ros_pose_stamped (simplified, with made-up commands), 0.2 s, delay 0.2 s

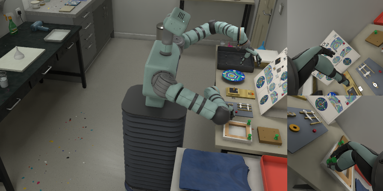R 416 -22 895, 8 -5 -100, 100 -1 8, 17, tips 13 22 105, 19 52 106, 3 52 105. L 512 176 1166, 0 0 -100, -100 0 0, 81, tips 13 10 103, 18 -89 104, 3 -90 105. Base. Camera 193 -1427 2005, -16 80 -58, 98 20 0
right_pose: {position: {x: 0.4158, y: -0.0219, z: 0.8945}, orientation: {x: 0.709, y: 0.704, z: 0.014, w: 0.046}}
right_gripper: {position: 0.0174}
right_thumb: {thumb_x: 0.0129, thumb_y: 0.0217, thumb_z: 0.1047}
right_index: {index_x: 0.0187, index_y: 0.0516, index_z: 0.1058}
right_middle: {middle_x: 0.0030, middle_y: 0.0517, middle_z: 0.1049}
left_pose: {position: {x: 0.5120, y: 0.1764, z: 1.1661}, orientation: {x: 0.707, y: -0.707, z: 0.000, w: 0.001}}
left_gripper: {position: 0.0806}
left_thumb: {thumb_x: 0.0127, thumb_y: 0.0103, thumb_z: 0.1033}
left_index: {index_x: 0.0178, index_y: -0.0890, index_z: 0.1043}
left_middle: {middle_x: 0.0034, middle_y: -0.0895, middle_z: 0.1053}
base: {forward: 0.0000, left: 0.0000, turn_left: 0.000}

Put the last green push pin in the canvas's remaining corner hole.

right_pose: {position: {x: 0.4220, y: -0.0247, z: 0.9199}, orientation: {x: 0.709, y: 0.704, z: 0.014, w: 0.046}}
right_gripper: {position: 0.0279}
right_thumb: {thumb_x: 0.0129, thumb_y: 0.0186, thumb_z: 0.1047}
right_index: {index_x: 0.0182, index_y: 0.0601, index_z: 0.1054}
right_middle: {middle_x: 0.0030, middle_y: 0.0598, middle_z: 0.1054}
left_pose: {position: {x: 0.5121, y: 0.1764, z: 1.1660}, orientation: {x: 0.707, y: -0.707, z: 0.000, w: 0.001}}
base: {forward: 0.0001, left: 0.0001, turn_left: 0.000}
